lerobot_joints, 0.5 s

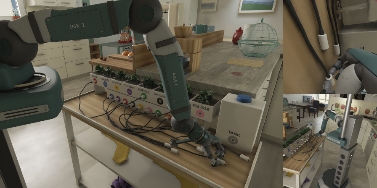R joints 20 73 92 -34 -55, 635 -228 2, 18 -59 -79, 93 36 -5, 7, tips 18 31 106, 18 62 108, 7 43 74. Torso joints 664. Base. Camera 143 -571 504, 40 83 -39, 90 -44 -1
{"j1.pos": 19.9, "j2.pos": 72.6, "j3.pos": 92.3, "j4.pos": -33.6, "j5.pos": -55.0, "grip.pos": 7, "thumb_x.pos": 17.6, "thumb_y.pos": 31.0, "thumb_z.pos": 106.1, "index_x.pos": 18.2, "index_y.pos": 62.1, "index_z.pos": 107.9, "middle_x.pos": 6.6, "middle_y.pos": 43.0, "middle_z.pos": 74.3, "t1.pos": 663.8, "forward.pos": 0.0, "left.pos": 0.0, "turn_left.pos": 0.0}

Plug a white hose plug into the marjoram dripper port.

{"j1.pos": 19.9, "j2.pos": 72.6, "j3.pos": 92.3, "j4.pos": -33.6, "j5.pos": -55.0, "grip.pos": 0, "thumb_x.pos": 19.4, "thumb_y.pos": 47.4, "thumb_z.pos": 97.3, "index_x.pos": 21.6, "index_y.pos": 44.3, "index_z.pos": 98.0, "middle_x.pos": 6.6, "middle_y.pos": 43.5, "middle_z.pos": 71.8, "t1.pos": 663.8, "forward.pos": 0.0, "left.pos": 0.0, "turn_left.pos": 0.0}
